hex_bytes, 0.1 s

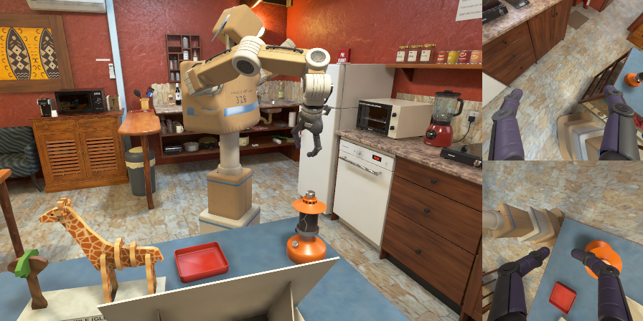R 210 275 929, 1 91 42, 59 34 -73, 33, tips 0 -29 145, 0 21 145. L 409 142 1549, 49 73 -47, -52 -18 -83, 126, tips 0 75 146, 0 -74 147. Base. Camera 614, 0 32 95, 100 0 0

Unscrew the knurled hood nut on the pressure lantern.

78D8BD7EA73D78A8A4A4C800800800800800800800800800800800800000800800800800800800800800800
